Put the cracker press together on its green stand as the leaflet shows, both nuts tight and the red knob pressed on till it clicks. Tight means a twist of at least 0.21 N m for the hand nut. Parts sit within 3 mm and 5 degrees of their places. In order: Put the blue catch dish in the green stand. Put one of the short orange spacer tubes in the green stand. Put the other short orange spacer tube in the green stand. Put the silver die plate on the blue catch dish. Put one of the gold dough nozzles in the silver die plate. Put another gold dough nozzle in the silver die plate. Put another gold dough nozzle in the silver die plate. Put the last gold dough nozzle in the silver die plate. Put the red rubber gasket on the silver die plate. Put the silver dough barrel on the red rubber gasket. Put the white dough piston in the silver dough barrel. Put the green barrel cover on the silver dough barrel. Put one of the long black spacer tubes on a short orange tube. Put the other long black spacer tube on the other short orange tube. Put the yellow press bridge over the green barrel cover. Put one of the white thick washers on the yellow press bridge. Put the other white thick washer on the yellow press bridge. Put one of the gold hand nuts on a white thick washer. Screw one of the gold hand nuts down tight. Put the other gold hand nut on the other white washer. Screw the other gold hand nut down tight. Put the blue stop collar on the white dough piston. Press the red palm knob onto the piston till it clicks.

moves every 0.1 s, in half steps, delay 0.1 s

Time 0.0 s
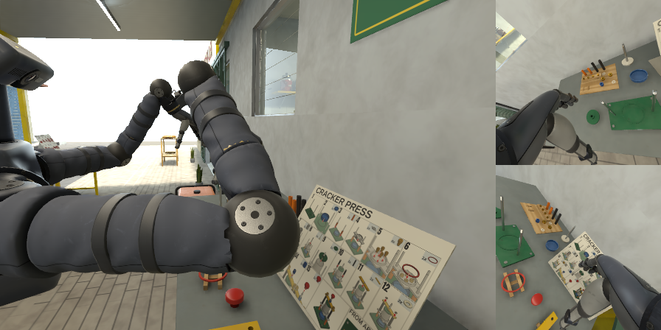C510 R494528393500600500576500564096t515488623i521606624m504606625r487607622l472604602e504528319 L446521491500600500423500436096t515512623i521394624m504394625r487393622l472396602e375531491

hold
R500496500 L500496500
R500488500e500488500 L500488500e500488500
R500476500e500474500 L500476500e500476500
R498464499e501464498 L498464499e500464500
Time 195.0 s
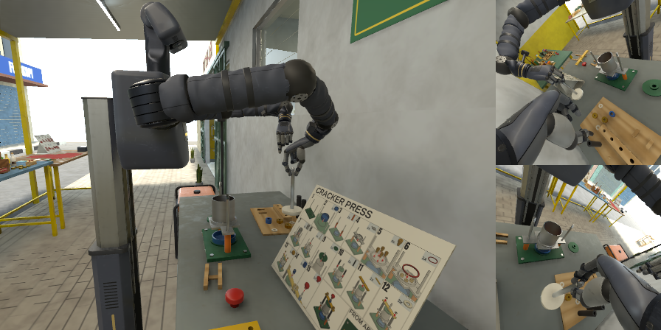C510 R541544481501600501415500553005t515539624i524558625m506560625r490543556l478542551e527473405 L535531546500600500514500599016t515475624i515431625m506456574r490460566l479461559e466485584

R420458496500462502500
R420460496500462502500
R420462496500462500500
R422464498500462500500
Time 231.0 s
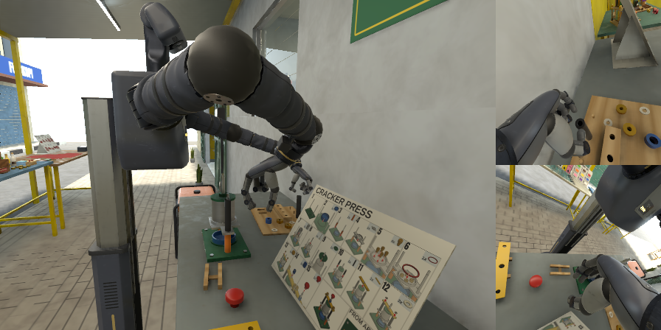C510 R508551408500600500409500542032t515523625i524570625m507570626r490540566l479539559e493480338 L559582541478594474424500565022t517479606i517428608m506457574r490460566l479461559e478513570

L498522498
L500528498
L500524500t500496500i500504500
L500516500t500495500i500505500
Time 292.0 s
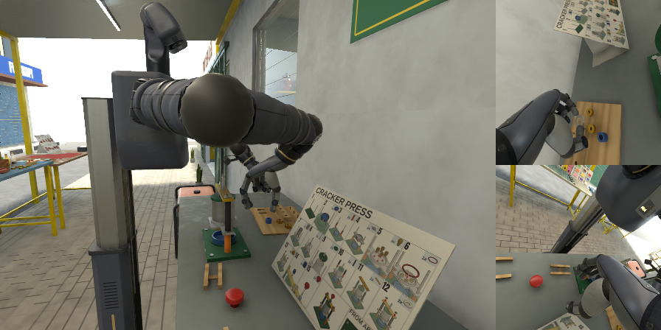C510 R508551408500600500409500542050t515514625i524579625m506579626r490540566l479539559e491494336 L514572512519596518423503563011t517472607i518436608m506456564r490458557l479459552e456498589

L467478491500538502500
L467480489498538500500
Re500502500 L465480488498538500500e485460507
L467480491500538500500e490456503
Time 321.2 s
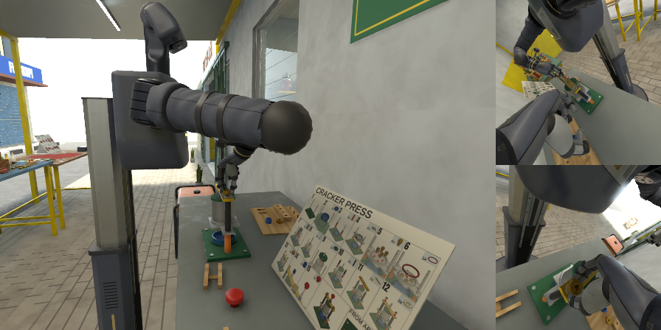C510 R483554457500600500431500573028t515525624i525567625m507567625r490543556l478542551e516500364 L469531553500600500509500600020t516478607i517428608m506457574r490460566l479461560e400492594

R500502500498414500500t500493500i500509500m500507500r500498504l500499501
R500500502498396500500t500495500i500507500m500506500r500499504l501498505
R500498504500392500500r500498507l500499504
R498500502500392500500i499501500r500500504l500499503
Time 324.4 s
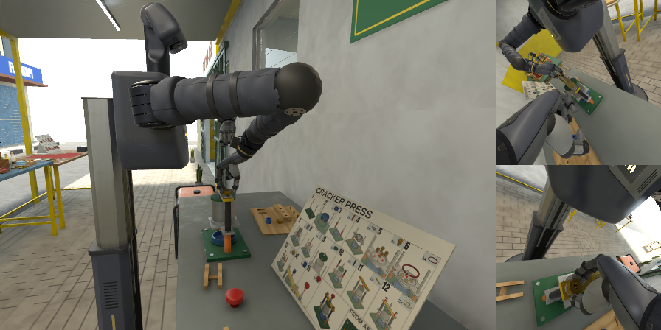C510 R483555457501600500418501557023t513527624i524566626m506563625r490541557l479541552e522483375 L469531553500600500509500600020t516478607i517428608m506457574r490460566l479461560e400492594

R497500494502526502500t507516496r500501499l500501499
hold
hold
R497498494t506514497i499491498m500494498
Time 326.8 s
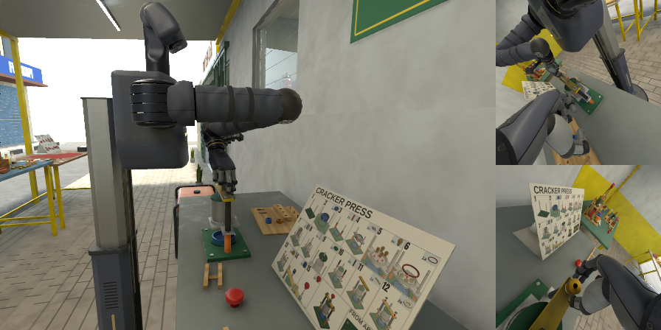C510 R482554456500600499547500412029t515525624i524568626m506568625r490540566l479539560e524488429 L469531553500600500509500600020t516478607i517428608m506457574r490460566l479461560e400492594

R500500500500508500500m500496500e500490500
R500502500500546500500m500496500e501466494
R500502502502586500500t501501500i500499500m501500500e507468475
R502500502502606500500t501507499i499496499m500499499r500500499l500500499
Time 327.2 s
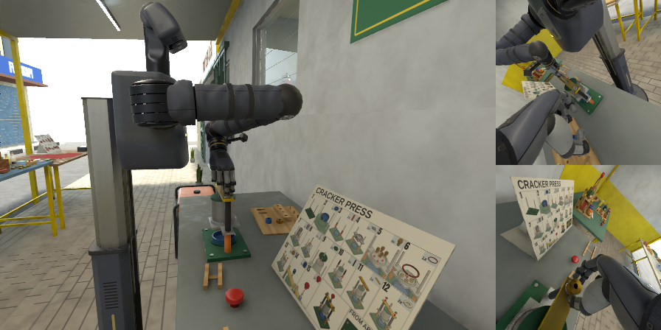C510 R482555457500600500525500403028t514524624i524569626m506565625r490540566l479539560e524485429 L469531553500600500509500600020t516478607i517428608m506457574r490460566l479461560e400492594

R502500500500610500500t501513497i499494498m500496498r500500497l500500497
R502500498500608500500t502518495i499492498m499492497
R502500498500608500500r500500497
R502500498500608502500i499493499r500500497l501501498
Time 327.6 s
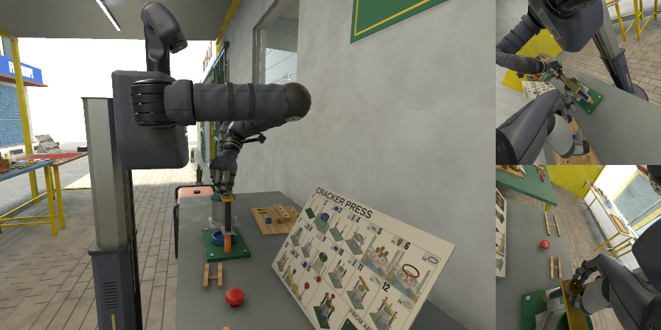C510 R482555457501600500446500416024t513527624i524567625m506565625r491540564l479539557e527485417 L469531553500600500509500600020t516478607i517428608m506457574r490460566l479461560e400492594

R500500496502608502500l501501498
R500500496502608500500i499492498r500500497l501501498e495500393
R501500494500608500500t504516496r500500497l500500498 Le502506498
R501500494500608500500e479490391
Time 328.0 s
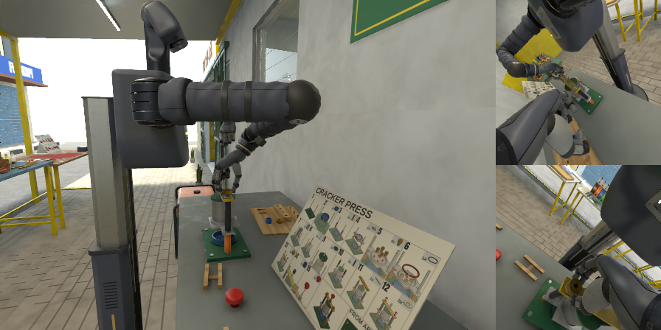C510 R483555457500600500402500482023t513527624i524567625m505564625r491540561l479540555e527487396 L470530553500600500509500600020t516478607i517428608m506457574r490460566l479461560e400491594

R499500494502608500500t505516496r500500497l500500498 Le502506500
R499502494502608500500e465476404
R499500494502600500500
R496500496502562500500t506516496r499501499l500501498e478468458
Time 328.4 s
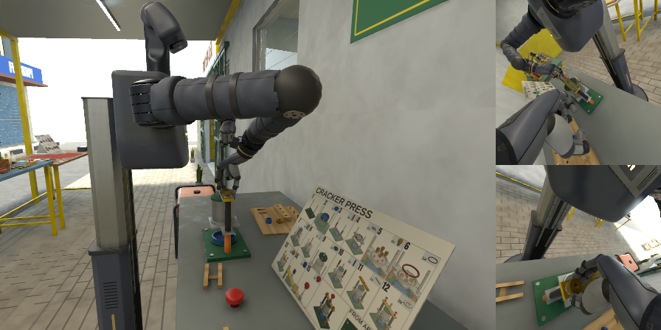C510 R483555457501600500419501559023t513528624i524567625m505564625r491540558l479540553e522484374 L469531553500600500509500600020t516478607i517428608m506457574r490460566l479461560e400492594

R494498495
hold
R494500497500500502500t506515496i498491498r500502499
hold
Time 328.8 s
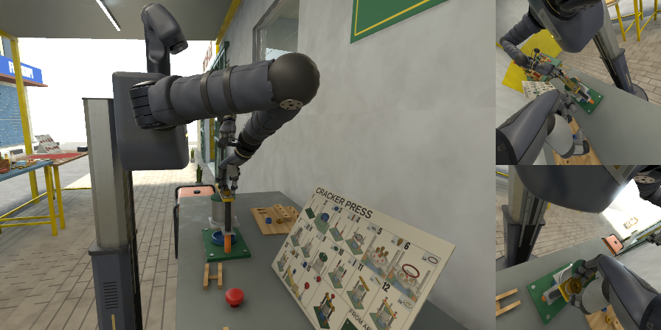C510 R483555457500600500432500573023t514528624i524567625m505564625r490541557l478541551e519480369 L470531553500600500509500600020t516478607i517428608m506457574r490460566l479461560e400493594

Rt504512497i499493498m501496498r500501500
R494498495t501504499i500498499m500499499r500499500
Rt500499500i500501500m500501500
Rt500498500i500502500m500502500r500499500
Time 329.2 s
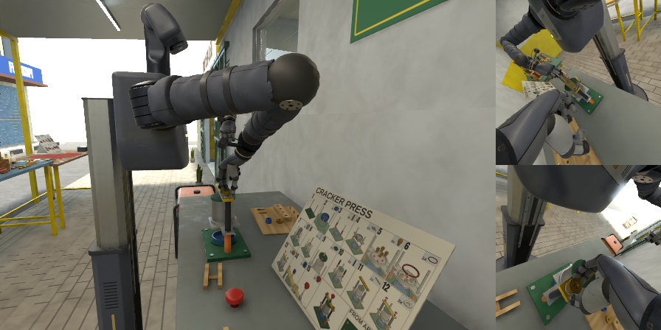C510 R483555457500600501432500573024t514527624i524568625m506564625r490542557l478541551e519480369 L470531553500600500509500600020t516478607i517428608m506457574r490460566l479461560e400493594

R494498495498492500500t500497500i500503500m500503500
R494498497498454498500t500496500i500504500m500504500e515524528
R498500500500412498500t501492500i500506500m500509500r500499502l501498502
R500500502500394502500t501494500m501509500r500499506l500498505
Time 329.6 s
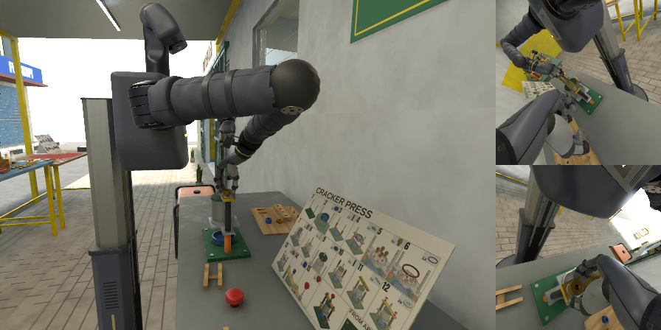C510 R482554456501600500416501555032t514523624i524572625m505569625r490541557l478541551e521482371 L469530552500600500509500600020t516478607i517428608m506457574r490460566l479461560e400493594

R500500504500392502500m501506500l500499504
R498500504500392500500l500499503
R498500500498392500500r500500502l500500502
R498500498498392500500r500500502e511492606
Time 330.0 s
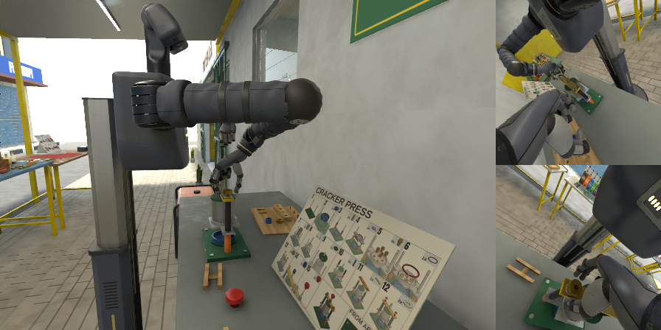C510 R482554457500600501403500476043t515518624i524576625m506576625r490540562l479539556e527487391 L470531553500600500509500600020t516478607i517428608m506457574r490460566l479461560e400493594

R498500500500392498500r500500502l500500502
R498502500500392498500r500500502
R498502498498394498500t500504500i500496500m500496500r500501502l501500503
R500498498498394498500i500495500
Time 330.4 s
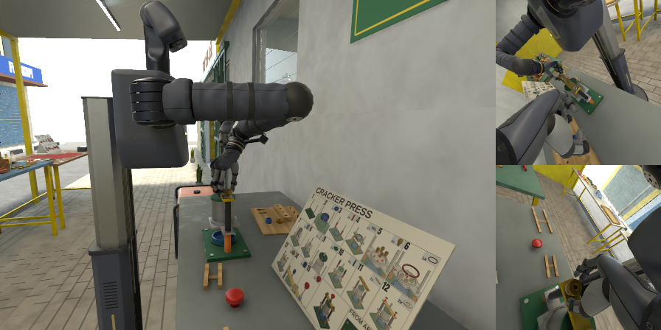C510 R482555457499600501443500418043t515518624i524576625m506576625r490540564l478539558e527486413 L469531553500600500509500600020t516478607i517428608m506457574r490460566l479461560e400492594

R500498498500392498500t500504500m500496500
R498500498500392500500t500504500i500495500m500496500
R498502498498402500500i500496500m500496500e490528537
R500502500500440498500t500503500i500495500m500496500e497542514
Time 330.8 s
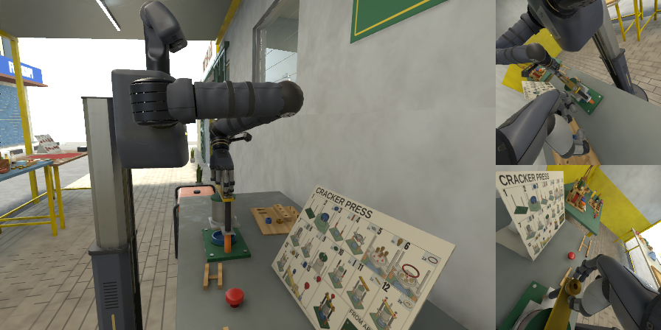C510 R482554457499600500531500405032t515523624i524569625m506571625r490541566l479539560e525483428 L469531553500600500509500600020t516478607i517428608m506457574r490460566l479461560e400492594

Rt500503500i500498500m500496500
R502502500500498500500t500503500i499500500m500496500
R500502500500508500500t500504500m500496500e500492500
R498500500500546500500t500499500m500496500e500454496
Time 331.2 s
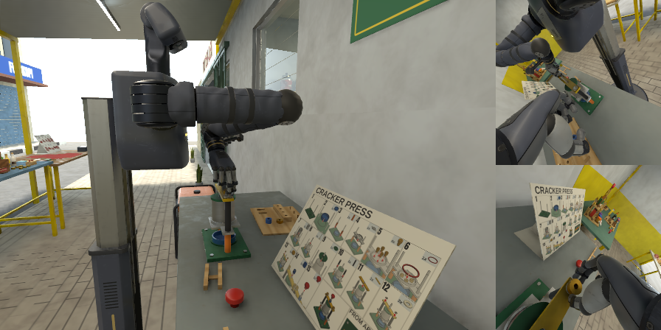C510 R482555456500600500546500411027t515525624i524568626m506566625r490541566l479539560e524488429 L470530553500600500509500600020t516478607i517428608m506457574r490460566l479461560e400493594

R498500500500586500500t501500500i500499500m500501500e499434488
R502500500500604500500t501507499i500496499m500498499r500500499l500500499
R504500502500610500500t502514497i500493498m500495498r500500497l500500497
R502500500502610502500t502518495i499491497m500492497e516526423
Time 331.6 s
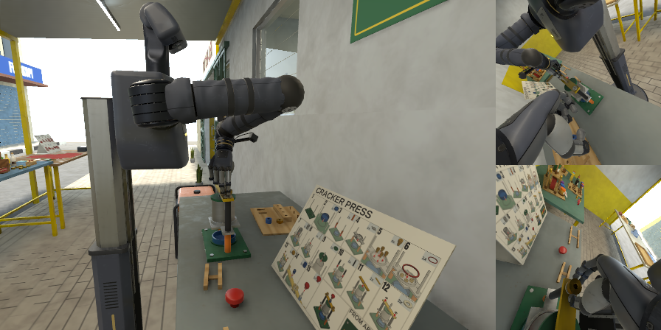C510 R482555457501600500485500401026t515526624i524568625m506565625r490541566l479539559e525480426 L469531553500600500509500600020t516478607i517428608m506457574r490460566l479461560e400492594

R502500498502608502500r500500497
R502500496500608500500i499491498m499492497r500500497l501501498
R502500496500608500500t505516496l501501498
R500500496500608500500r500500497l501501498
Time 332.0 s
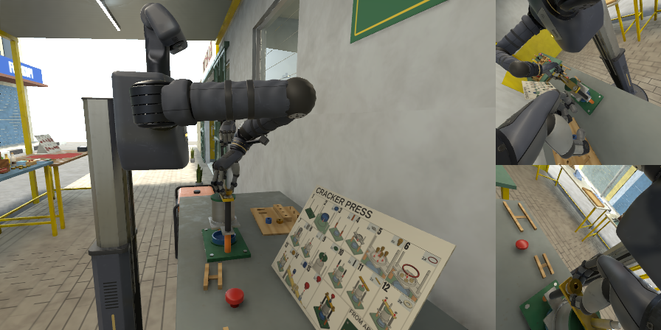C510 R482555457501600500417501444023t512527624i524566625m506564625r491541562l479540556e528484408 L469531553500600500509500600020t516478607i517428608m506457574r490460566l479461560e400493594

R500500496502608500500t506517496r499500497l500500498
R501500494502608500500
R501500494502608502500m500494498r500501497l500500498
R501500494500606502500e467478406
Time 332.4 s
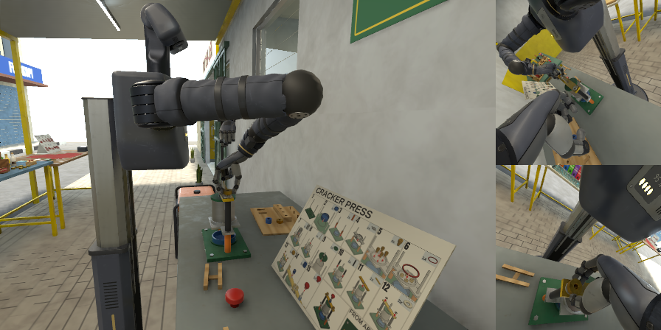C510 R483555457501600500402501522023t513527624i524566625m505564624r490540559l479540554e526484385 L470531553500600500509500600020t516478607i517428608m506457574r490460566l479461560e400493594

R499500494500598500500
R497500494502564500500r499501499l500501499
R496500496502526502500
R496500496
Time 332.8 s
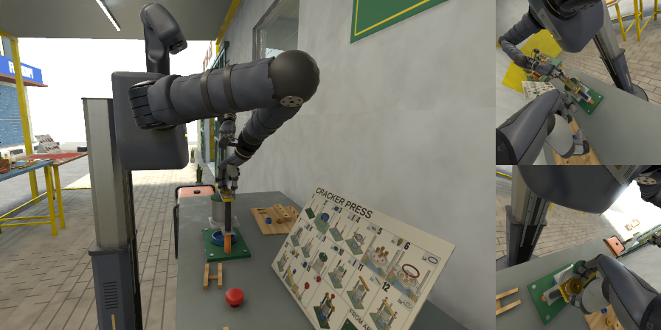C510 R483555457500600500431500572023t513528624i524567625m506564625r490542557l479541552e520479370 L469531553500600500509500600020t516478607i517428608m506457574r490460566l479461560e400493594

Rt506516495i498491498m500493497r500501499l500501499
Rt505514496i498492498m500494497
Rt502506499i499497499m500497499
R494498495t499500500i501500500m500501500r500499501l500499501
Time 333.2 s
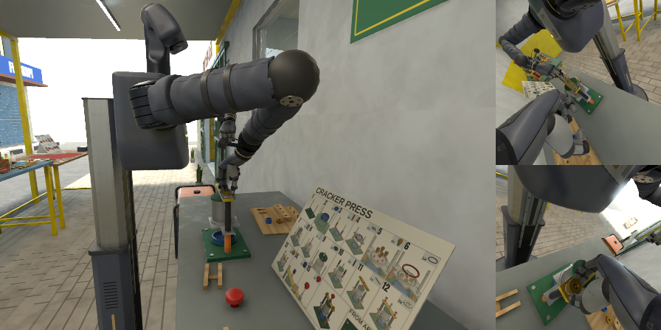C510 R483555457500600500432500573023t514528624i524567625m506564625r490542556l478542551e519479369 L470531553500600500509500600020t516478607i517428608m506457574r490460566l479461560e400493594

Rt500498500i501502500m500502500
R496498496500496500500t500497500i501503500m500503500
R498500498500462498500t501496500i500504500m500504500
R498500500498420498500t501492500i500507500m500510500r500500502l501499502
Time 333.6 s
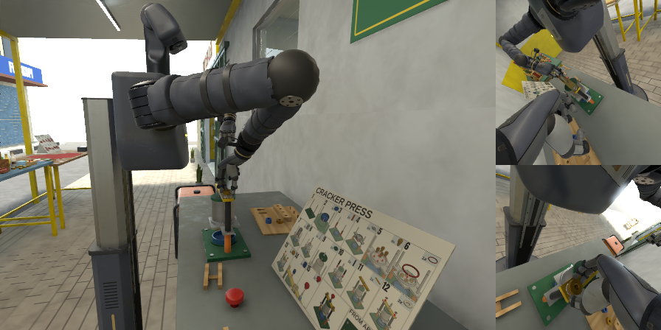C510 R483555457500600500428500570029t513525624i525570625m506567625r490541557l478541552e519479369 L469531553500600500509500600020t516478607i517428608m506457574r490460566l479461560e400493594

R500500502498398500500t501493500i499505500m501510500r500498503l501499504
R500500504500394502500t501496500m501507500r500499506
R498500504500392502500t501499500m501501500r500499504l500500503
R496500500500392500500m500499500r500499503l500500503
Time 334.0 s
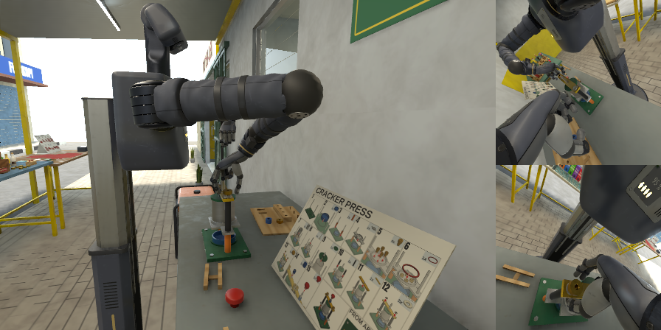C510 R483555457500600501400500501043t514518624i524575625m506577625r490540561l478540556e525484385 L470531553500600500509500600020t516478607i517428608m506457574r490460566l479461560e400493594

R498500498498392498500t501500500r500500502l500500502
R498500500498392498500r500500502
R500500500498392500500l500500501
R500500500500394500500t500502500i500498500m500498500r500501502l501499502
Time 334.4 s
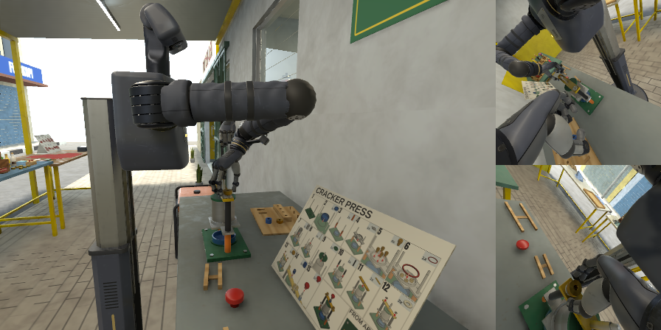C510 R482554457499600500432500427043t515518624i524575625m506576625r490540564l478540558e528485407 L469531553500600500509500600020t516478607i517428608m506457574r490460566l479461560e400493594

R498500500500394498500t500505500i500495500m500495500
R498500498500392498500
R500500496500392498500t500504500i500495500m500495500
R500500498500396498500t500504500i500495500m500495500e492518537
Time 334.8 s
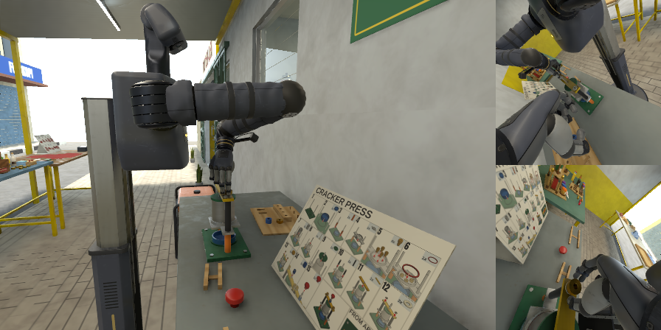C510 R482555457499600500507500400034t515522624i524571625m506572625r490541566l479539560e525483424 L469531553500600500509500600020t516478607i517428608m506457574r490460566l479461560e400493594

R500500500498430498500t500504500i500495500m500495500e498538518
R500502500t500504500i500499500m500495500
R500504500500496500500t500504500m500495500
R500502500500504500500t500499500i500501500m500495500
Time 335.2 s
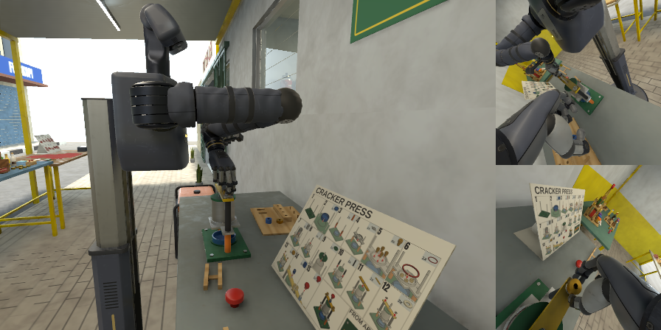C510 R482555456500600500547500412028t515525625i524568626m506566625r490541566l479539560e524487430 L469531553500600500509500600020t516478607i517428608m506457574r490460566l479461560e400493594

R498502500500538500500t501505499i500496499m500498499l500500499e505492488
R500500500502580500500t501511497i499493499m500496498r500500497l500500497
R502500502502602500500t502515496i499491498m500496497
R502502500500608500500t502515496i499491498m500495498r500500497l501500497
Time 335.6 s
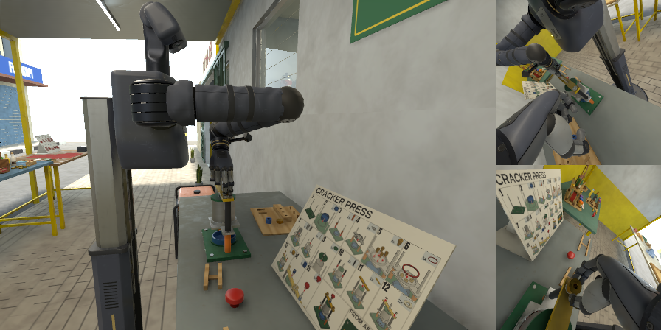C510 R482555457500600500519500402025t515526624i524567625m506565625r490541565l479539559e525487427 L469530553500600500509500600020t516478607i517428608m506457574r490460566l479461560e400492594

R502500500500608500500t503516496m500494498r500500497l501501497
R502500498500608502500t504516496e510506419
R502500498502608502500i498491498r500500497l500500498
R502500498502608500500t505516496r500500497l500500498
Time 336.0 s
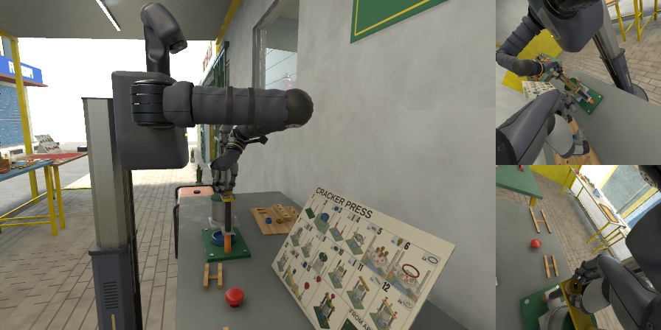C510 R482555457500600500441500419023t513527624i524566625m507564625r490540561l479540555e528490412 L469531553500600500509500600020t516478607i517428608m506457574r490460566l479461560e400493594

R502500496500606500500
R500500496500606500500t505516496r500501497l500501498
R500502496502608500500
R501502494502608500500
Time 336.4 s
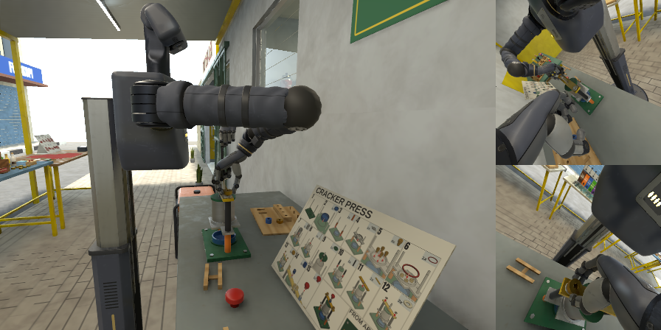C510 R482555458501600499400501498023t513527624i524566626m506564625r490541558l479540553e527491391 L469531553500600500509500600020t516478607i517428608m506457574r490460566l479461560e400493594

R499500494502606500500t506516496r499501499l500501499
R499500494502602500500
R497500494502572500500
Ri499491497r500501499
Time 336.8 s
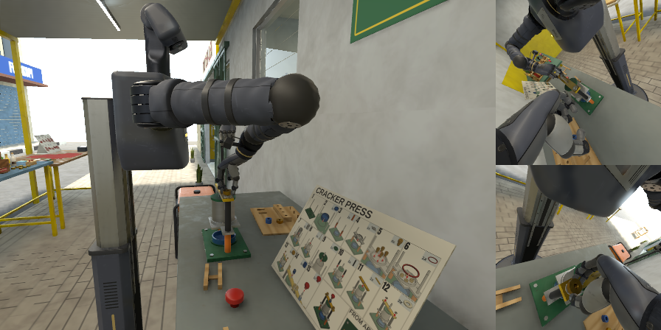C510 R483555457500600500427500568023t514528624i524567626m506564625r490542557l478542552e520489369 L469531553500600500509500600020t516478607i517428608m506457574r490460566l479461560e400493594

R496500496500506500500
hold
R494500495500498500500
hold
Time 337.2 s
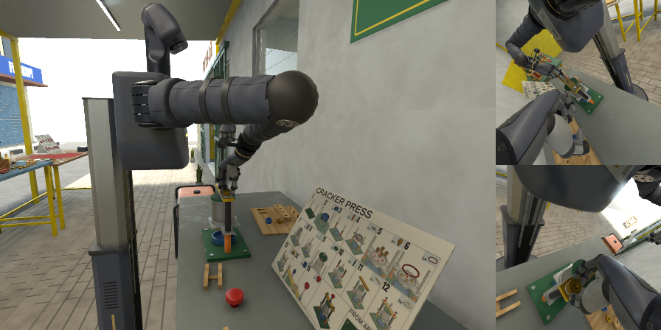C510 R483555457500600500432500573023t514528624i524567625m506564625r490542556l478542551e519488366 L470531553500600500509500600020t516478607i517428608m506457574r490460566l479461560e400493594

Rt505514496i498491498
Rt503506499i499496499m500497499
R494498495t500499500i500501500m500501500
Rt500498500i500502500m500502500
Rt500497500i500503500m500503500
R496500498500466500500t500497500i500504500m500504500
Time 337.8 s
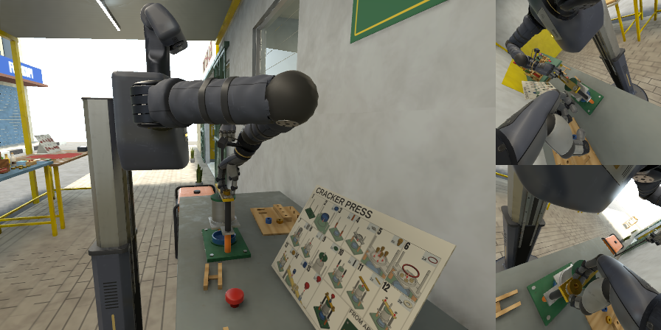C510 R483555457500600500432500573028t514525624i524569626m506566625r490542556l478542551e519488366 L469531553500600500509500600020t516478607i517428608m506457574r490460566l479461560e400493594

R498500500500422500500t501492500i500507500m500509500r500498502l500499502
R500500502500398500500t501494500m500510500r500498506l500499503
R502500504500392500500m500506500r500500505l500499503
R500500502498392500500r500500503l501499505
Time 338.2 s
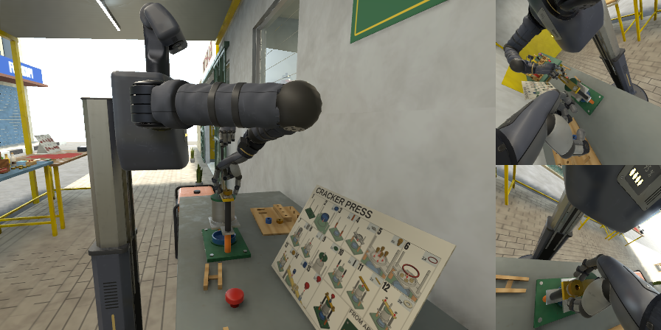C510 R482555457500600501403500523042t514519624i524575626m506576625r490540560l478541554e523490377 L469531553500600500509500600020t516478607i517428608m506457574r490460566l479461560e400493594

R498500500498392498500m500499500r500500502
R496500500500392498500r500500502l501499504
R498500500500392500500r500500502
R500500500498392500500r500500502
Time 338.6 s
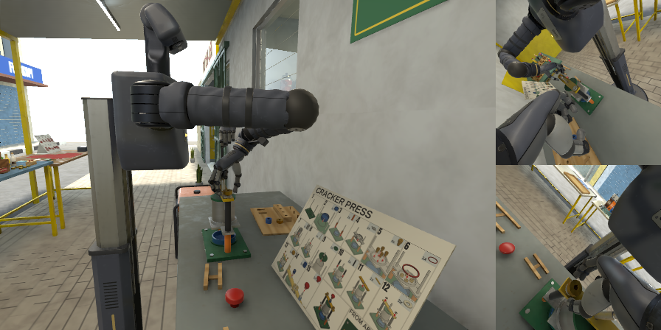C510 R482555457499600501417500444043t515518624i524576626m506576625r490541563l479539558e528491400 L469531553500600500509500600020t516478607i517428608m506457574r490460566l479461560e400493594

R500500500498394498500t500501500i500498500m500498500r500499503l500500501
R498500500500394498500t500505500i500495500m500495500e489474585
R498500498500392498500i500495500m500495500e486450579
R498500496500392498500i500494500m500495500
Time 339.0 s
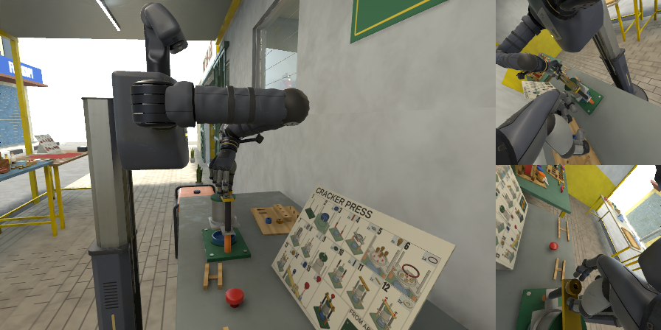C510 R482555457499600500484500401038t515520624i524573626m506573625r490540566l479539559e527489419 L470531553500600500509500600020t516478607i517428608m506457574r490460566l479461560e400493594

R500500496500394498500t500504500i500494500m500495500e490508541
R500500498500426500500t500504500i500494500m500495500e496538518
R500502500500470500500i500499500m500495500
Rt500504500m500495500
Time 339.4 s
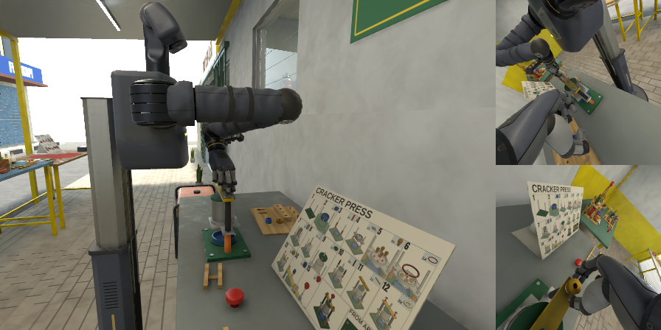C510 R482555456499600500546500411028t515525624i524568626m506567625r490540566l479539560e524488429 L469531553500600500509500600020t516478607i517428608m506457574r490460566l479461560e400492594

R500502500500502500500t500499500m500495500
R500500502500534500500t501505499i499495499m500499499e500482496 Le502500500
R500500502500578500500t502511498i499492499m500496498r500500497l500500498e506482480 Le500500502
R502500502500602500500t502514497i499490498m500495498l501500497
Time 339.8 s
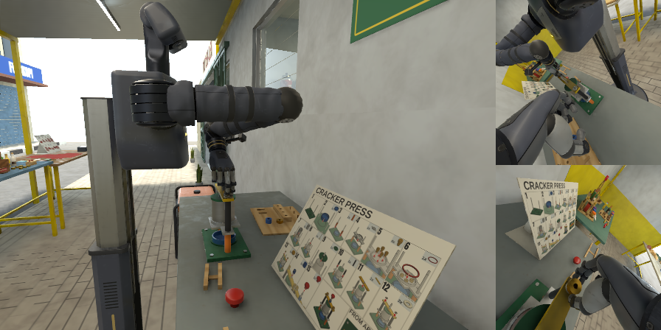C510 R482555456500600500530500405026t514525624i524568626m506565626r490540566l479539560e524487429 L469531553500600500509500600020t516478607i517428608m506457574r490460566l479461560e400492594

R502500500500608500500t502514496i499490497m500494497r500500497
R502500500500608500500t503515496i498490497m499493497r500500497l501501497
R502500500500608500500r500500497
R502500498502608500500t505516496m499494498l500500498
